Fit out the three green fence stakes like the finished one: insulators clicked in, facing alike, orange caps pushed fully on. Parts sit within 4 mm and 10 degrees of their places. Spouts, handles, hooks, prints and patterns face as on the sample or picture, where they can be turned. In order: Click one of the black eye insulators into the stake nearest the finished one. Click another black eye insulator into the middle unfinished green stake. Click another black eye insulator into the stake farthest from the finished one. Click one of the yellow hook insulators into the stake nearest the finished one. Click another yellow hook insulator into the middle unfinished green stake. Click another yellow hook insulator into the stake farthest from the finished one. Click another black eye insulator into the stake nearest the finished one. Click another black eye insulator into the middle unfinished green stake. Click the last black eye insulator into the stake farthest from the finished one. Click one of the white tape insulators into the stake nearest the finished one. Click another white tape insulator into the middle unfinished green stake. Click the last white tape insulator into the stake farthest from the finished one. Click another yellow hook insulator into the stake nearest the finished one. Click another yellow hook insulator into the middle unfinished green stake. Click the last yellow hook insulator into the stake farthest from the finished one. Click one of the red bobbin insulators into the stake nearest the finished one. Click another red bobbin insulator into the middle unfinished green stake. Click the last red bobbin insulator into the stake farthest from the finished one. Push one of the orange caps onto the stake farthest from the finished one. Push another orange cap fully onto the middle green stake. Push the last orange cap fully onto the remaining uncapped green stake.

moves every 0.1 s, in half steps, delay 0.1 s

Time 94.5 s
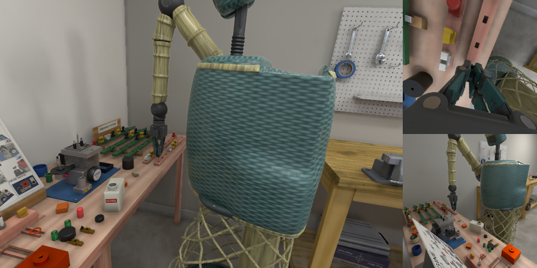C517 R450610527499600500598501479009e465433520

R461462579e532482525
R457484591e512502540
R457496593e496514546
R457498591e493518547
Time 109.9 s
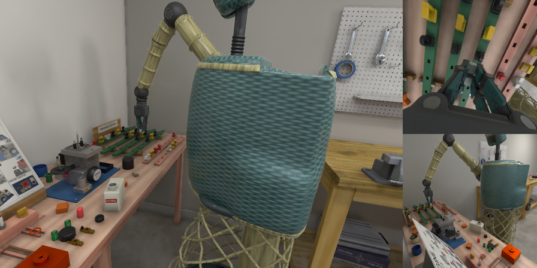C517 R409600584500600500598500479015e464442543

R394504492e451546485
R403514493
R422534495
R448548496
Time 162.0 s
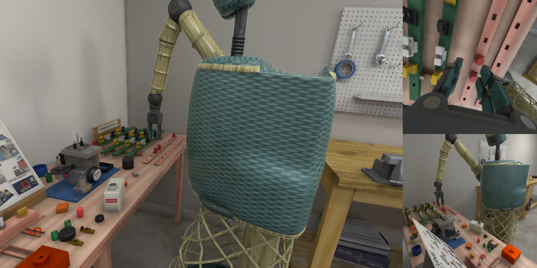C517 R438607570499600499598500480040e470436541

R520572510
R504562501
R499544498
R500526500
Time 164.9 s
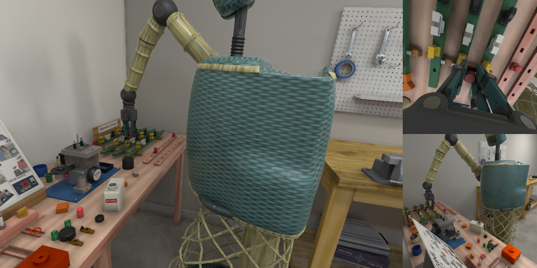C517 R398602559501600500598499480020e455444522

R403508469
R420522474
R441540482
R467548490
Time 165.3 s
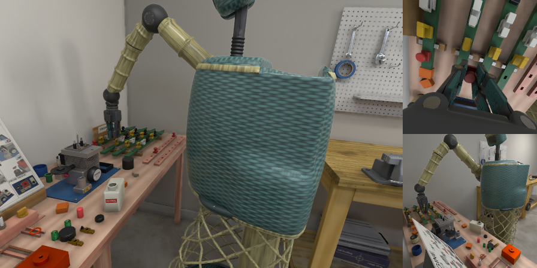C517 R378604553501600500598499480020e445453516

R487544498
R498530501
R503516501
R502506499
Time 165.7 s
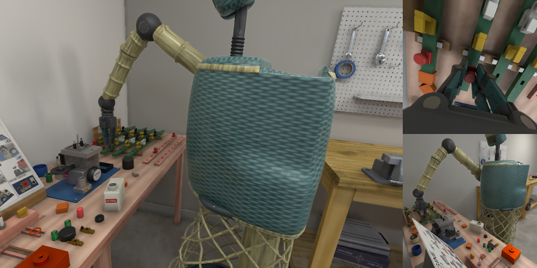C517 R373613551500600500598500480020e440461517

R502504499
hold
hold
hold
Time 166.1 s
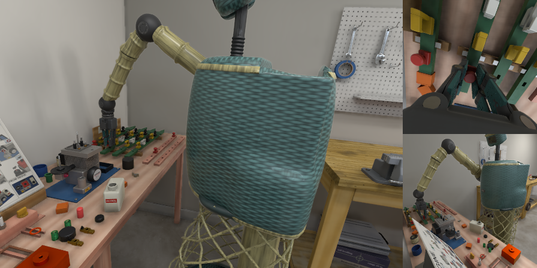C517 R373615551500600500598500480020e439462517

R500500500
R500502500
R500508500
R500512500
R500514500
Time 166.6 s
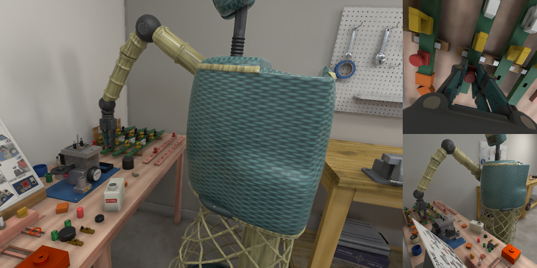C517 R373616551500600500598500480020e439462517

R500516500
R500510500
hold
hold
R500502500500500500516
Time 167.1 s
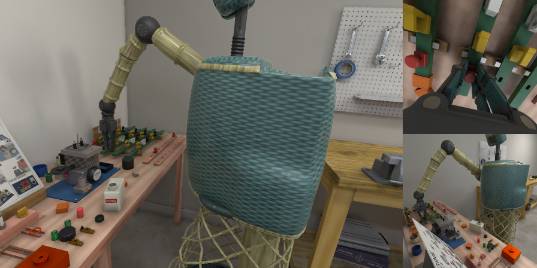C517 R373618551500600500598500480020e438464517

R500498500
R500486500
R502472499
R501464497
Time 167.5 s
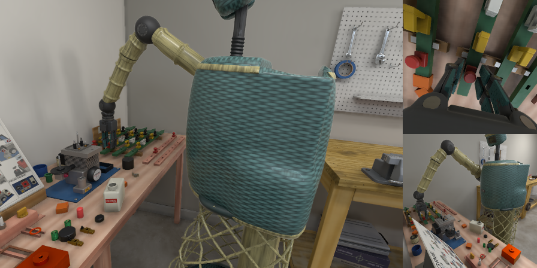C517 R373617551500600500598500479036e439463517

R499462498500500500484
R500476500
R500490500500500500475
R500504500
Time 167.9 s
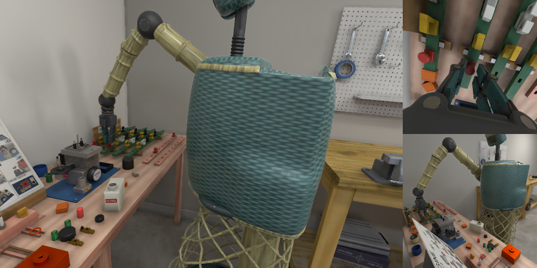C517 R373610551500600500598500480019e441458516

R500512500
R500522500
R500530500
R500540500
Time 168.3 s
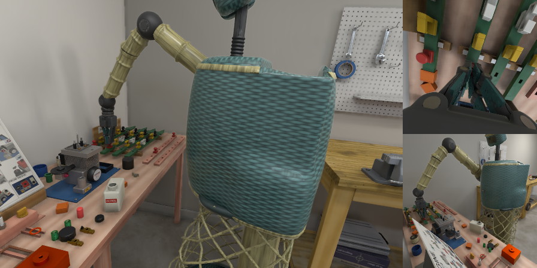C517 R373611551500600500598500480006e441460516

R500550500
R500552500
R500548500
R500522500
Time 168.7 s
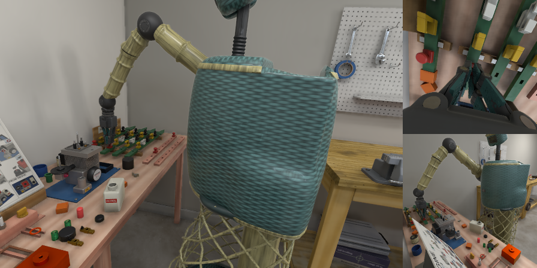C517 R373612551499600500598501479006e440460516

R500496500
R500490500
R500490500
hold
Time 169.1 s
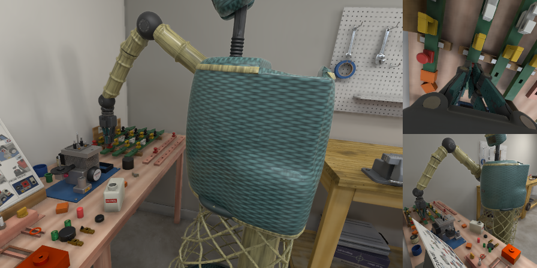C517 R373611551500600500598500480006e441459516

hold
hold
hold
R506478500500500500534
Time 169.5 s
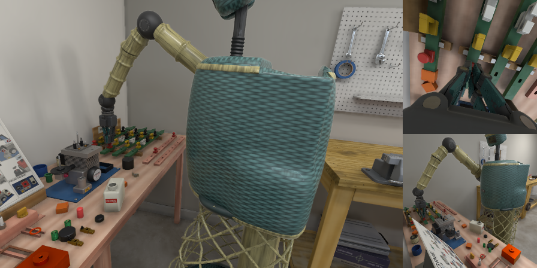C517 R373610551500600500598500480006e441459516

R515462501
R550466504
R585482507
R601492512
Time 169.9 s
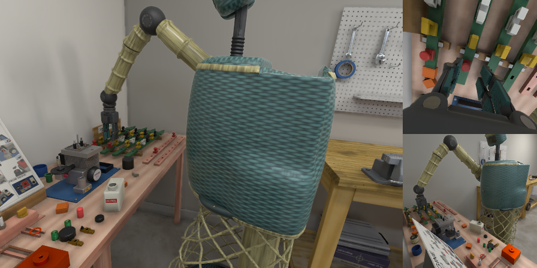C517 R378605552500600500598500480040e445453515

R603498512e543456528
R603500512e542460530
R603500512e541464526
R605500511e541468526
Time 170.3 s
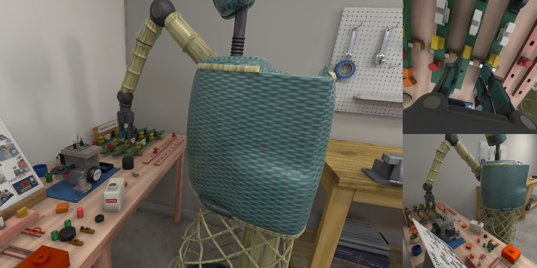C517 R400604554499600500598501480040e455443521

R602500510e541470528
R602502510e540474531
R601508510e537480534
R592526509e520498542
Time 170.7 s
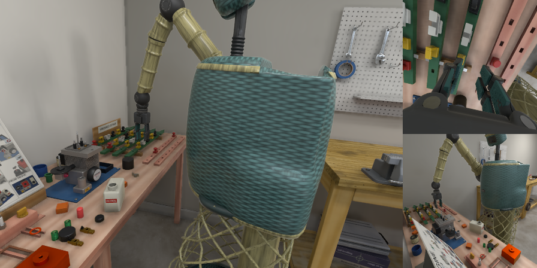C517 R423604556499600500598501480040e464436528

R577548508e500518549
R546566506
R518568502
R504558499
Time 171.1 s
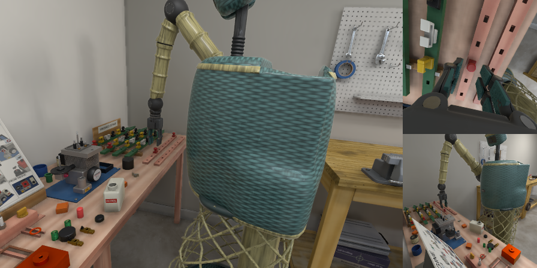C517 R439613558499600500598501480040e465439538

R499542498
R499524498
R500512500
hold
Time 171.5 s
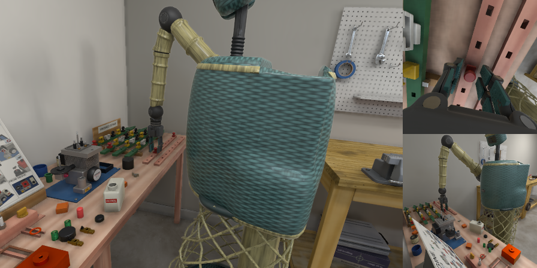C517 R439623558500600500598500480040e459447543

R500502500
hold
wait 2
R499498498500500500460
hold
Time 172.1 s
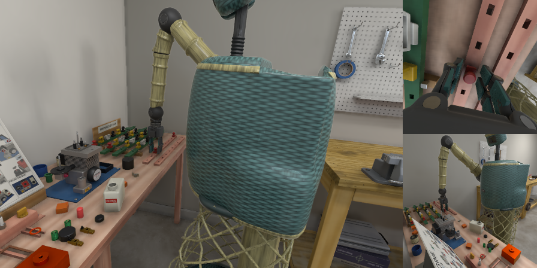C517 R440624558500600500598500480040e459448543

hold
hold
hold
hold
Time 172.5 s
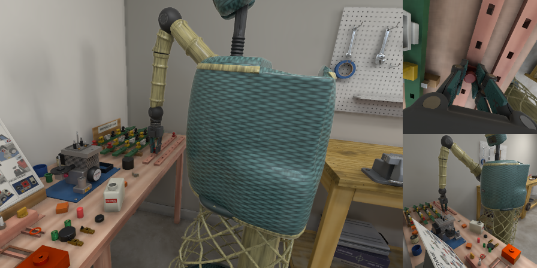C517 R439624558500600500598500480020e459448543

R500488500
R500468500
R497442499
R494418496
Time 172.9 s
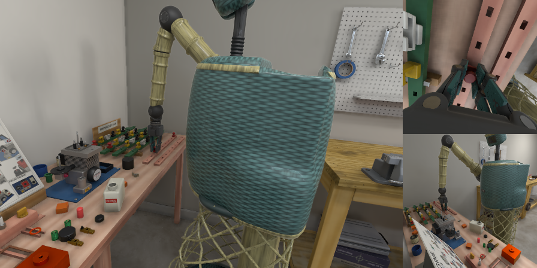C517 R439622558500600500598500480020e461445542

R474414492
R442432486
R416458482
R400484479
